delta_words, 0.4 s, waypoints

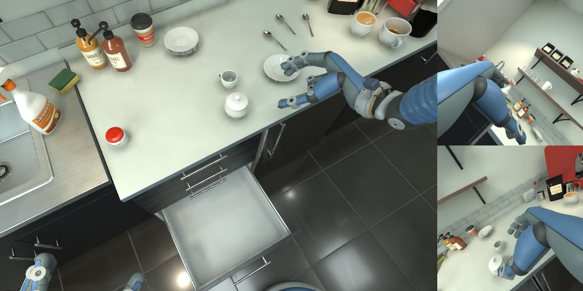R 196 614 503, -80 57 17, 21 0 98, 108, tips 27 7 198, 42 141 200, 11 141 200, -19 65 106. L -269 563 -9, 17 9 98, 95 24 -18, 154, tips 26 17 196, 37 -167 198, 7 -168 200, -22 -169 194. Camera 1714, -2 90 44, 100 2 0

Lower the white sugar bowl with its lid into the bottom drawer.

R left 102 down 63 away 14 tipnear 4 cw 8 tipright 15 open 2t500500500i500503500m500503500r500499501 L down 1 near 1 tipaway 0
